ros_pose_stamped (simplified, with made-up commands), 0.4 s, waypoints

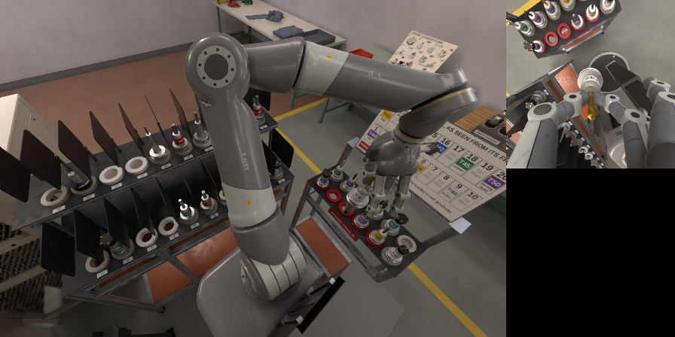R 33 -365 1348, 0 -1 -100, -78 63 0, 3, tips 0 -14 175, 30 94 177, 0 12 177, -30 96 176. Base. Head -40 52. Camera -2 108 1842, 47 -40 -79, -64 -77 0
pose: {position: {x: 0.0327, y: -0.3649, z: 1.3481}, orientation: {x: 0.429, y: -0.903, z: 0.003, w: 0.003}}
gripper: {position: 0.0029}
thumb: {thumb_x: 0.0000, thumb_y: -0.0138, thumb_z: 0.1750}
index: {index_x: 0.0303, index_y: 0.0944, index_z: 0.1766}
middle: {middle_x: 0.0000, middle_y: 0.0124, middle_z: 0.1773}
ring: {ring_x: -0.0303, ring_y: 0.0956, ring_z: 0.1763}
base: {forward: 0.0000, left: 0.0000, turn_left: 0.000}
head: {pan: -0.699, tilt: 0.908}

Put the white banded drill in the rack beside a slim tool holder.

pose: {position: {x: 0.0749, y: -0.3464, z: 1.3663}, orientation: {x: 0.443, y: -0.896, z: 0.001, w: -0.001}}
gripper: {position: 0.0000}
thumb: {thumb_x: 0.0000, thumb_y: 0.0095, thumb_z: 0.1629}
index: {index_x: 0.0303, index_y: 0.0943, index_z: 0.1767}
middle: {middle_x: 0.0000, middle_y: -0.0237, middle_z: 0.1551}
ring: {ring_x: -0.0303, ring_y: 0.0955, ring_z: 0.1764}
